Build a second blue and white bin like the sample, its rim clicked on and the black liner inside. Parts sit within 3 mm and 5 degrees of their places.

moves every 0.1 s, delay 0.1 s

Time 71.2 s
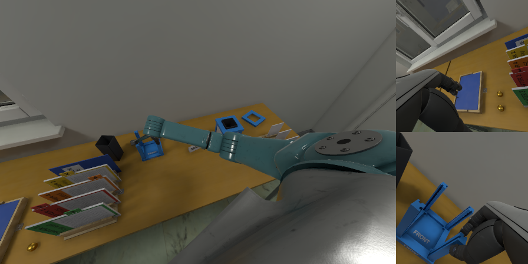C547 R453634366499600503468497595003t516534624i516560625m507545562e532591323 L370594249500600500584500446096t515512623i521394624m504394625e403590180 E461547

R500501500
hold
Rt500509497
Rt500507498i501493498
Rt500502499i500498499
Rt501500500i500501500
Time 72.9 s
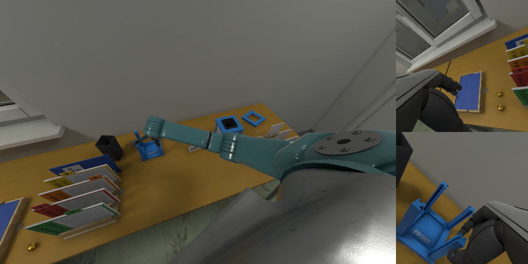C547 R453633366499600503468497595015t515526624i516568625m507543573e532591324 L370594249500600500584500446096t515512623i521394624m504394625e403590180 E461547

R500478500
R500474500499500500500
R500475500498500499500
R500481501e497491507
R499487500e498493506
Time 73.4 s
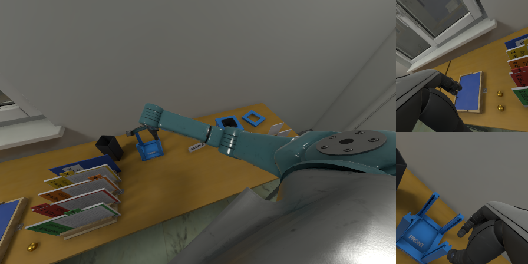C547 R453621366500600500468500595015t515526624i516568625m507543574e531587327 L370594249500600500584500446096t515512623i521394624m504394625e403590180 E461547

R500494500
hold
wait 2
Rt500498501i499502501
Rt499491502i500511502m499501509
Rt499478502i501523502m498515535
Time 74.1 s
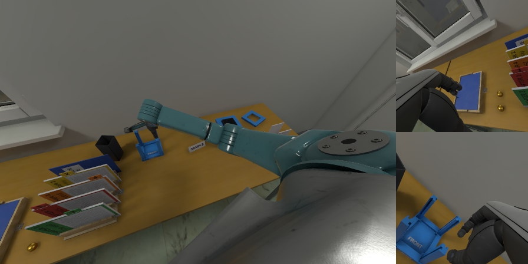C547 R453619366500600500468500595020t515523625i515572626m506543577e531586327 L370594249500600500584500446096t515512623i521394624m504394625e403590180 E461547

Rt500469499i503527500m497537547
Rt501472497i502523497m498557537
Ri505515497m500543516
Rm501526501
Rm500512499
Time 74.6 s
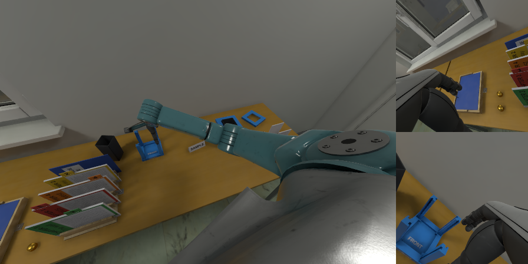C547 R453619366500600500468500595096t515489623i521603625m504599626e531586327 L370594249500600500584500446096t515512623i521394624m504394625e403590180 E461547

hold
R500497500t500504501i500495500m500492500
R501493501t500510501i500489500m500488500
R505488503500498500500t500515501i500490500m500488500
R511486507500496500500t499512500i500493499m500489500
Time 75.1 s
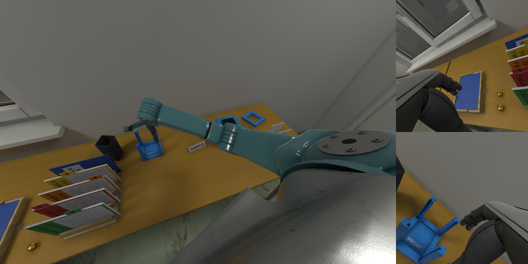C547 R453617366500600500467500594080t516498625i521593626m504594625e532585328 L370594249500600500584500446096t515512623i521394624m504394625e403590180 E461547

R520489512500492500500t499511500i500492499m500488500
R529495518500488500500t500512500i500489500m500488500
R538499524500485500500t500512500i500489500m500488500
R544500528500483500500t500510500i500488500m500488500
R546500529499482500500t500509500i500488500m500488500
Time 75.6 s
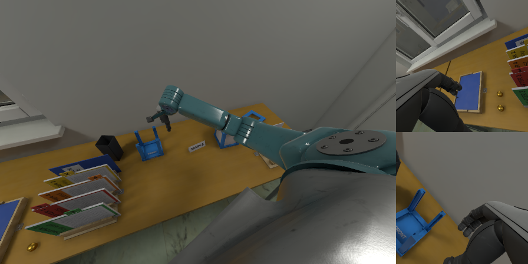C547 R470614377500600500447500585046t515516625i521578626m504575625e550583333 L370594249500600500584500446096t515512623i521394624m504394625e403590180 E461547

R545500529499482500500t500509500i500489500m500495500
R541500526500484500500t500508500i500494500m500496500
R534500521500487500500t500504500i500496500
R524500515500491500500t500502499i500497499
R515500510500494500500t501509498i500493498m500496499
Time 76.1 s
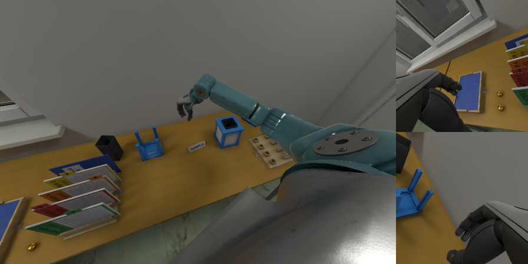C547 R489614389500600500426500568027t515525624i521566625m504567625e567576335 L370594249500600500584500446096t515512623i521394624m504394625e403590180 E461547

R508500505500497500500t500501500i500501500m500499500
R503500502i500502501
hold
Rm500501500
hold
B498498496
B493493486
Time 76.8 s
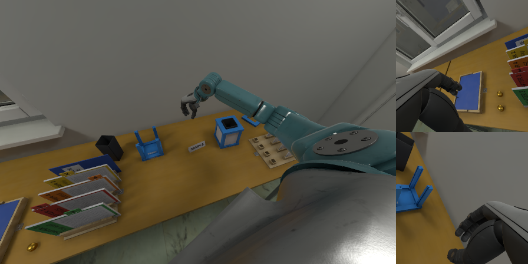C547 R491614390500600500425500566025t515527624i521566626m504567625e570575335 L370594249500600500584500446096t515512623i521394624m504394625e404590180 E461547

B486486472
B479480458
B473475447
B468470438
B464468431
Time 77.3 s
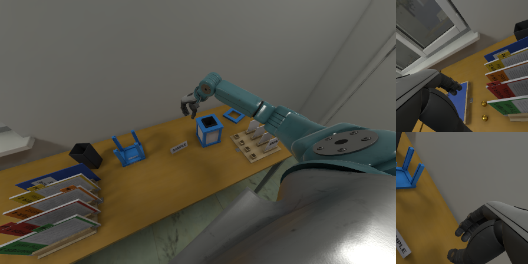C547 R491614390500600500425500566025t515527624i521566626m504567625e575575333 L370594249500600500584500446096t515512623i521394624m504394625e405590182 E461547

B462467428
B463467429
B465469432
B469472438
B474476448
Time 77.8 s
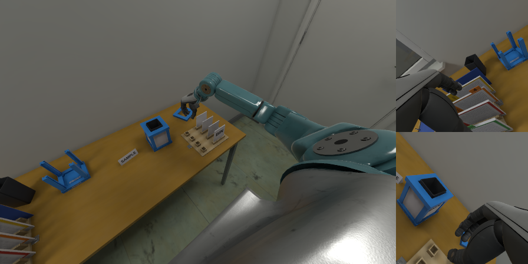C547 R491614390500600500425500566025t515527624i521566626m504567625e573575333 L370594249500600500584500446096t515512623i521394624m504394625e404590182 E461547

B480481460
B487488474
B494494488
hold
hold
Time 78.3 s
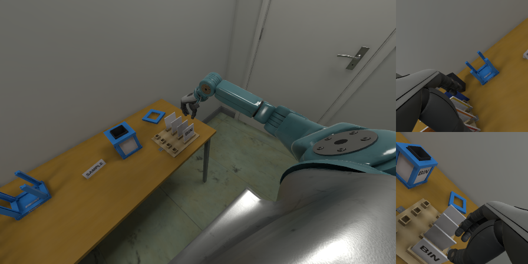C547 R491614391499600500425500566025t515527624i521566626m504567625e568575335 L370594249500600500584500446096t515512623i521394624m504394625e403590180 E461547

hold
hold
hold
hold
R499507500
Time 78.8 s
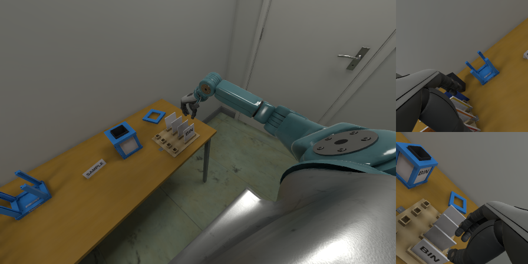C547 R491614390500600500425500566025t515527624i521566626m504567625e569575335 L370594249500600500584500446096t515512623i521394624m504394625e403590180 E461547

R498515500
R497529500
R495539500
R496541499500499500500
R498535500
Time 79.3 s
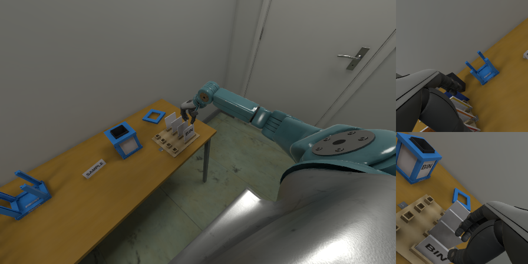C547 R489627391500600500425500566025t515527624i521566626m504567625e566581332 L370594249500600500584500446096t515512623i521394624m504394625e403590180 E461547

R500527500
R500518500
R500509500
hold
hold
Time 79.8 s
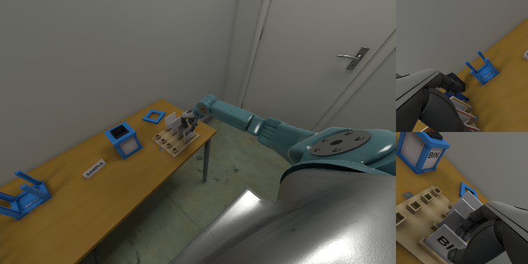C547 R489637391500600500424500565025t515527624i521566626m504567625e564583330 L370594249500600500584500446096t515512623i521394624m504394625e403590180 E461547

R500500500
hold
hold
R499500500
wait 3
Rt500505500i500494500m500495500
hold
